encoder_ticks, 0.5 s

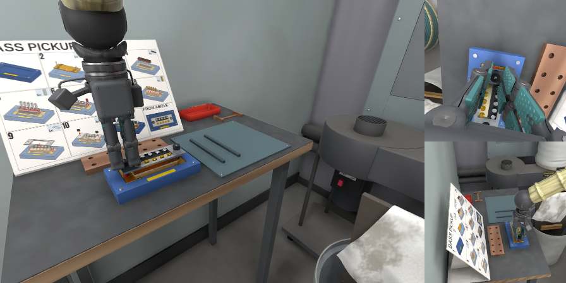R joints 139 -14 -19 91 28 -54 89, 815 -252 64, 0 -1 -100, 93 -37 1, 20. Torso joints 498. Camera 455 -70 274, 55 -71 -44, -79 -62 1
3627,1886,1834,3088,2366,1433,3063,20,498

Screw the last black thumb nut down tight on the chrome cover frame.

3656,2014,1977,3086,2134,1474,2516,20,498
